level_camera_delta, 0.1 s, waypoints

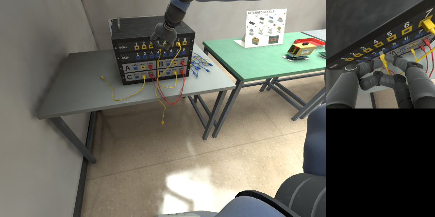R -26 343 810, -30 78 55, 90 43 -13, 0, tips 0 -6 169, 15 19 177, -15 -25 119. Base. Head -14 46. Camera 1416, 0 73 69, 100 0 0

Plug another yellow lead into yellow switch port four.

R497498514500499501500t500515490i500481493m500500500 B500500499 E500500
